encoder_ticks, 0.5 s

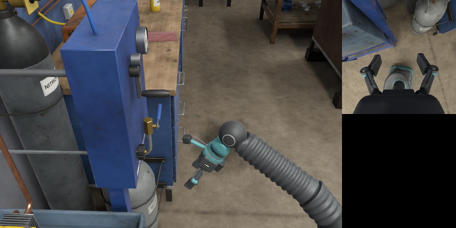R joints 5 -5 71 10 86 -11, 506 0 916, 48 13 -87, 14 -99 -7, 86. Torso joints 45. Camera 242 635 1711, 37 -70 -61, -89 -45 -3
2107,1991,2851,2161,3031,1928,86,45

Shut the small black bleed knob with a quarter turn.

2135,1918,2918,2290,2822,1822,83,45
